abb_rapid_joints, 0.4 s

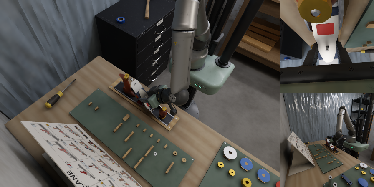R joints 10 30 31 126 -63 69 -24, 425 -44 893, -1 -71 -71, 100 -1 -1, 40. Torso joints 482. Base. Camera 846 237 1639, -46 -34 -82, -62 78 3
MoveAbsJ [10.1,30.3,30.7,126.0,-62.8,69.2,-23.7], vmax, fine, tool0;
g_MoveTo 39.8;
Set_torso [482.1];
Set_base [0.0,0.0,0.0];

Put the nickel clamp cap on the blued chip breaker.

MoveAbsJ [10.1,30.3,30.6,126.0,-62.9,69.1,-23.7], vmax, fine, tool0;
g_MoveTo 53.8;
Set_base [0.0,-0.1,0.0];
